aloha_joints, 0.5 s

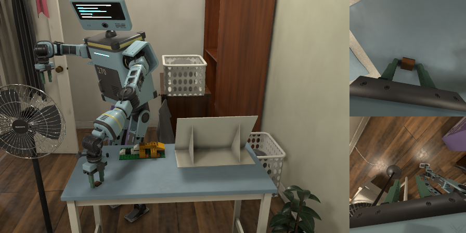R joints 96 72 -76 127 94 -98 -50, 350 -330 313, 0 0 -100, -97 -25 0, 41. L joints 73 41 -82 32 88 -65 -85, 529 522 13, 0 0 -100, -97 -26 0, 52. Torso joints 499. Base. Camera 1109 1607 828, -66 -65 -38, -70 71 0
[1.269, 0.708, -1.437, 0.560, 1.539, -1.134, -1.478, 0.47, 1.678, 1.264, -1.318, 2.214, 1.637, -1.711, -0.875, 0.37, 0.499, 0.000, 0.000, 0.000]

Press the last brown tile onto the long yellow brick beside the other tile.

[1.274, 0.741, -1.441, 0.623, 1.530, -1.142, -1.441, 0.00, 1.678, 1.264, -1.318, 2.215, 1.637, -1.711, -0.875, 0.37, 0.499, 0.000, 0.000, 0.000]
